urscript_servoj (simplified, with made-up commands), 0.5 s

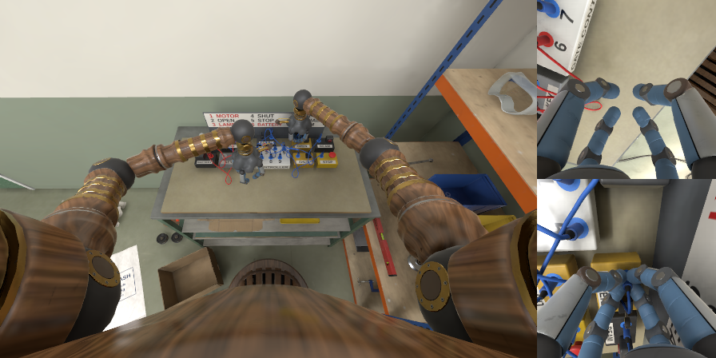R joints 21 58 -76 55 51 -79 79, 850 -162 83, 10 -5 -99, 70 -70 10, 6, tips 0 -12 178, 13 0 179, 1 14 180, -13 0 179. L joints 42 59 -99 110 58 -94 142, 571 91 145, -1 1 -100, -29 -96 -1, 33, tips 0 26 179, 27 0 179, 0 -27 179, -27 0 179. Torso joints 572. Base. Head 0 60. Camera 106 0 919, 50 0 -87, 0 -100 0
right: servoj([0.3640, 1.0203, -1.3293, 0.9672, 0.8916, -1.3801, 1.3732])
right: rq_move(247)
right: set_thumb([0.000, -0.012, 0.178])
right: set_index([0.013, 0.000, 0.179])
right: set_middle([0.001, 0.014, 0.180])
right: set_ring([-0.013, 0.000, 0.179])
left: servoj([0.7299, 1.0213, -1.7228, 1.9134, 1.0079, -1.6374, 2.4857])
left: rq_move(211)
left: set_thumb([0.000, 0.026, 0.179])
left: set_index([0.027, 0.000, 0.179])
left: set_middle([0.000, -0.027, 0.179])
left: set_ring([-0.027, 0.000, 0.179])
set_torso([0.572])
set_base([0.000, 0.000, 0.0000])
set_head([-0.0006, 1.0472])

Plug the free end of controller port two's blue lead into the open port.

right: servoj([0.3656, 1.0182, -1.3304, 0.9692, 0.8874, -1.3735, 1.3750])
right: rq_move(255)
right: set_thumb([0.000, -0.005, 0.169])
right: set_index([-0.002, 0.000, 0.163])
right: set_middle([0.000, -0.002, 0.163])
right: set_ring([0.002, 0.000, 0.163])
left: servoj([0.7273, 1.0688, -1.6601, 1.9816, 1.0733, -1.6934, 2.5210])
left: rq_move(188)
left: set_thumb([0.000, 0.037, 0.179])
left: set_index([0.037, 0.000, 0.179])
left: set_middle([0.000, -0.037, 0.179])
left: set_ring([-0.037, 0.000, 0.179])
set_head([0.0014, 1.0476])
